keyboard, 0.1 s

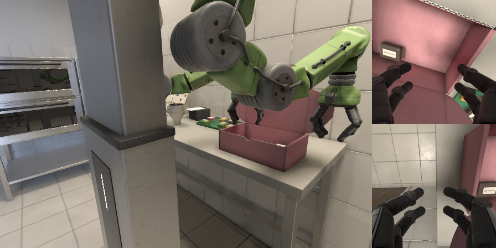R 441 196 553, 2 100 3, -64 0 77, 32, tips 18 -24 146, 18 24 146, -18 24 147, -18 -24 146. L 243 193 759, 20 97 15, -83 8 56, 76, tips 18 46 146, 18 -46 147, -18 -46 147, -18 46 147. Base. Camera 315, -1 26 97, 100 4 0

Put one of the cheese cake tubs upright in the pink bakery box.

L> a17 w19 q4
